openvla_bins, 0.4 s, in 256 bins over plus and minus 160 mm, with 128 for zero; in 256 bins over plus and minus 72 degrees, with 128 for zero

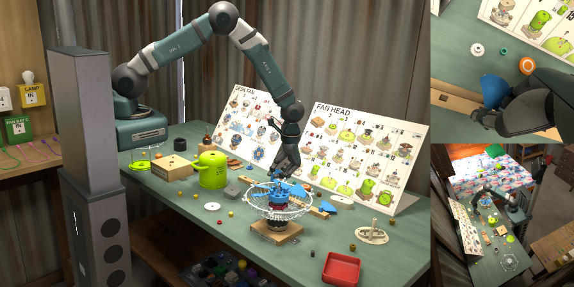R 208 117 1309, -57 82 8, 76 48 45, 0, tips 43 35 123, 20 42 116, 5 40 64. Base. Camera 615, 0 -94 -33

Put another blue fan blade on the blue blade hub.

130 98 96 128 148 135 0 128 128 128 128 128 128 128 128 128 128 128 128
